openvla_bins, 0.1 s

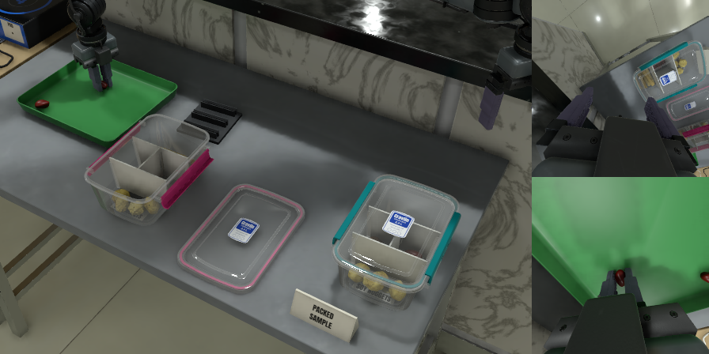R -404 -233 1643, 1 73 69, -74 46 -49, 18. L 413 -107 1106, -1 73 69, -94 23 -25, 94. Base. Camera 1778, 1 -73 -69

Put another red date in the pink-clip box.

128 126 126 128 128 128 44 128 128 128 128 128 128 255 128 128 128
